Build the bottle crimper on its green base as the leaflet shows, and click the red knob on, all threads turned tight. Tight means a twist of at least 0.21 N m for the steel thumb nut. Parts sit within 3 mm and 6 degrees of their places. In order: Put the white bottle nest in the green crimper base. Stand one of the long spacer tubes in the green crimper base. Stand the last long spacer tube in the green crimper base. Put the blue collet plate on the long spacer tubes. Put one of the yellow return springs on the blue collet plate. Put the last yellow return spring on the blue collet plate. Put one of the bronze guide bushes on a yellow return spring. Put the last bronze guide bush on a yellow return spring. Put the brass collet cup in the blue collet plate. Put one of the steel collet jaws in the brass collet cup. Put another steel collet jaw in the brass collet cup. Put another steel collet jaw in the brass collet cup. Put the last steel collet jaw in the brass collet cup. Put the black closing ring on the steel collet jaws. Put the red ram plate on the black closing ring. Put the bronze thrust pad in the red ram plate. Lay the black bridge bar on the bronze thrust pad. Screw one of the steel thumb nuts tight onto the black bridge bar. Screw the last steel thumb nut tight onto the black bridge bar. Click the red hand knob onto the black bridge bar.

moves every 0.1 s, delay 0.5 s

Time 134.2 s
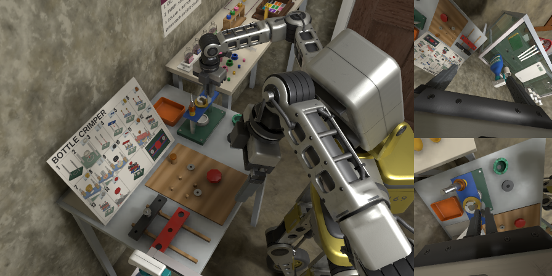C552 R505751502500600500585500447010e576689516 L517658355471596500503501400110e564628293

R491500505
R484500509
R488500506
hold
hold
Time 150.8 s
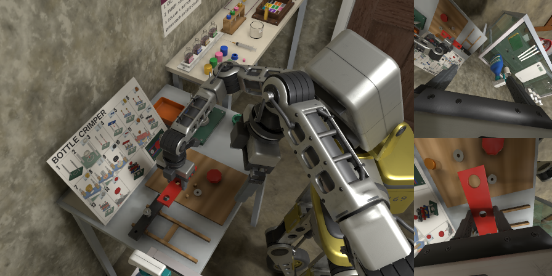C552 R480768420500600500586500449044e521707480 L517658355471596500503501400110e564628293

R511472553
R511473553
R512475554
R512477556
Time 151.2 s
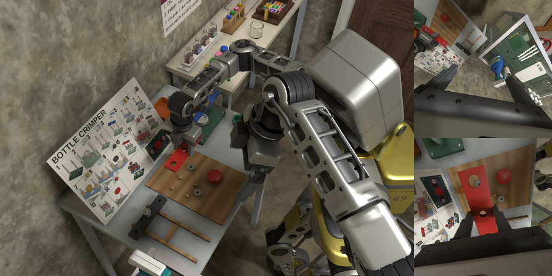C552 R484754444499600500586501450044e534700497 L517658355471596500503501400110e564628293

R512482557
R511487556
R511494552
R510501544
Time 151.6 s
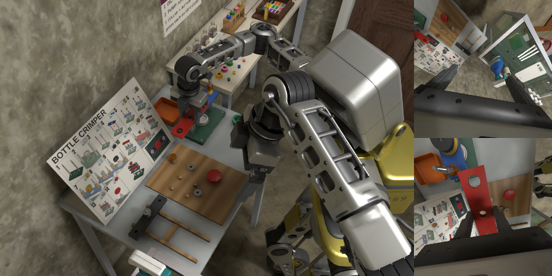C552 R489743464499600500586500450044e549693508 L517658355471596500503501400110e564628293

R506510529
R503514516
R501509506
R500503501
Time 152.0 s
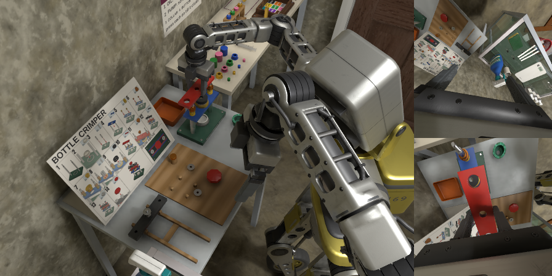C552 R495734492499600500586500450044e563690514 L517658355471596500503501400110e564628293

hold
hold
R499502500
R499505500
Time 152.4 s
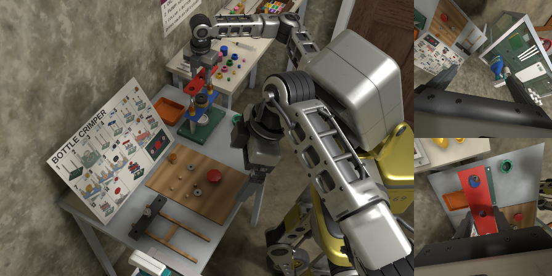C552 R498737506500600500586500450044e569690515 L517658355471596500503501400110e564628293

R500510500
R500515500
R500520500
R500523500
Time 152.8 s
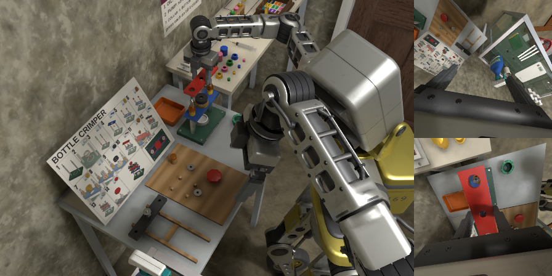C552 R498738506500600500586500450044e569690515 L517658355471596500503501400110e564628293

R500524499
R500523499
R500520500
R500517500
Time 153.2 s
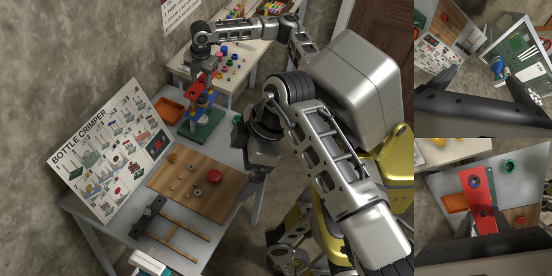C552 R497744507500600500586500450044e569690515 L517658355471596500503501400110e564628293

R500509500
R500502500
hold
hold
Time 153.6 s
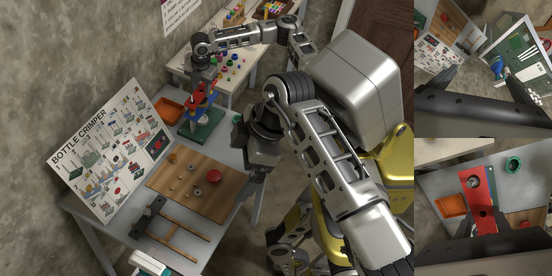C552 R497755506500600500586500450044e569692515 L517658355471596500503501400110e564628293

R500500500500500500514
hold
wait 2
R500494500
R499484498
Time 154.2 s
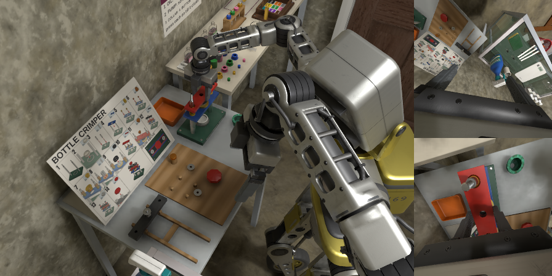C552 R497758506500600500586500450044e568692515 L517658355471596500503501400110e564628293

R495481489500502500500
R487485476500503500500e484497498
R479491463500504500500e473501493
R474497453500506500500
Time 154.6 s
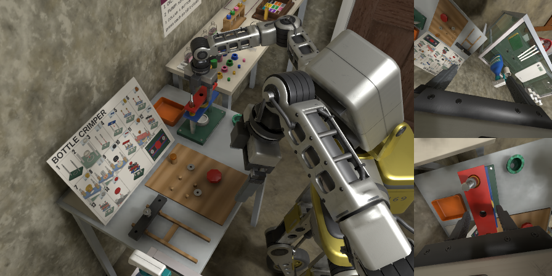C552 R497758506500600500586500450058e568692515 L517658355471596500503501400110e564628293

R473505448500507499500
R472509447500508500500
R472517449500508500500
R474526453499508500500
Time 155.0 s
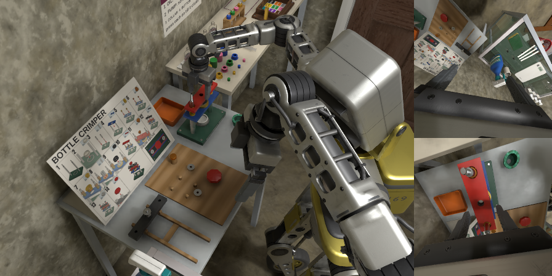C552 R496752503499600500585500448058e566692514 L517658355471596500503501400110e564628293

R479533460500507500500
R485536470500505500500
R490534481500504501500e486512485
R495528491
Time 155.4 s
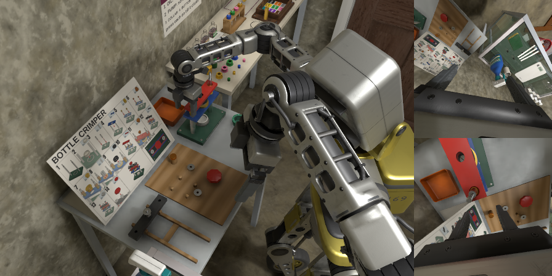C552 R483753479500600500579500439058e549695508 L517658355471596500503501400110e564628293

R498517497499501501500
R499507500
R500501500500500500500
hold
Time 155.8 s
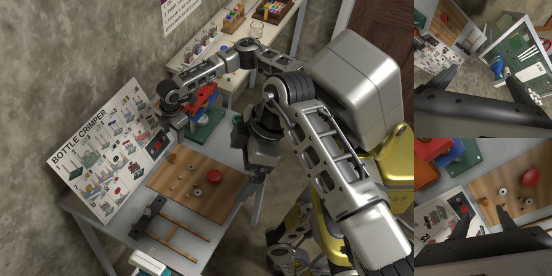C552 R474764463501600501573500432058e535703497 L517658355471596500503501400110e564628293

hold
R500509500500500500482
R500519500
R500525500
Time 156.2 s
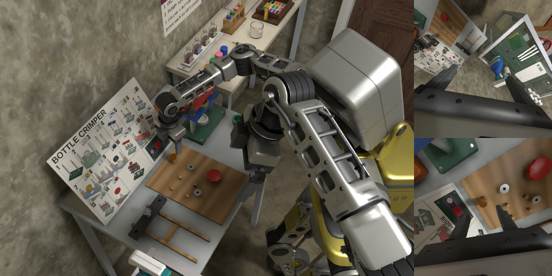C552 R472775459500600500571500429058e533705495 L517658355471596500503501400110e564627293

R500525501
R500520501
R500515500
R500508500
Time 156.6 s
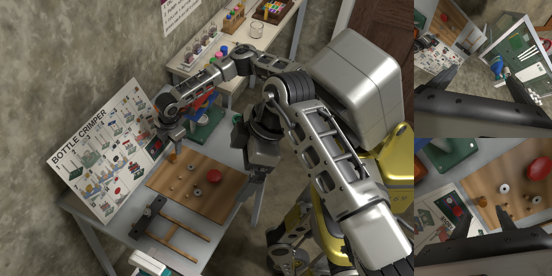C552 R472776459500600500571500429041e533706494 L517658355471596500503501400110e564627293

hold
hold
R500500500500500500473
hold
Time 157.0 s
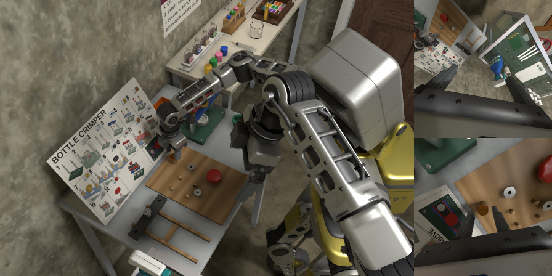C552 R472786459500600500571500429040e532710492 L517658355471596500503501400110e564627293

hold
hold
hold
hold
R500490501
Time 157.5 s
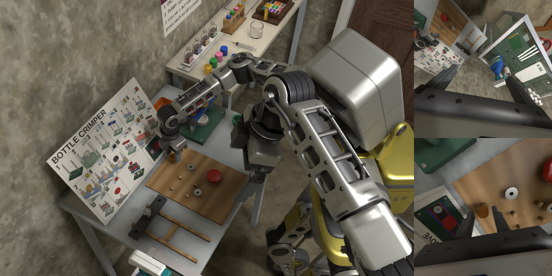C552 R472788459500600500571500429040e532711492 L517658355471596500503501400110e564627293

R500480503
R501471512
R503465522
R504461530e515479519
R504460535e516479518
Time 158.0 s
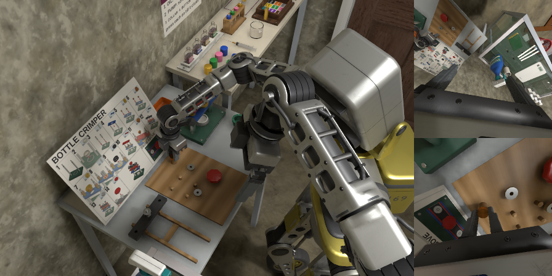C552 R472788459500600500571500429023e532711492 L517658355471596500503501400110e564627293

R504461538e516481516
R505462540
R507463541
R510464540
